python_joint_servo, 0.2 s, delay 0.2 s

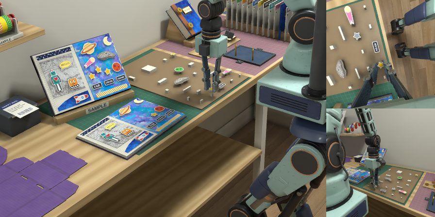R joints -21 23 -13 138 15 21 84, 344 50 51, -1 0 -100, -100 0 1, 21. Torso joints 354. Base. Camera -633 1444 917, 57 -66 -49, -77 -63 -4
arm.servo_j([-0.369, 0.401, -0.233, 2.405, 0.268, 0.363, 1.469])
arm.gripper.move(0.021)
torso.move(0.354)
base.move(0.000, 0.000, 0.000)

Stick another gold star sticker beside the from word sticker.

arm.servo_j([-0.540, 0.377, -0.280, 2.316, 0.217, 0.481, 1.644])
arm.gripper.move(0.016)
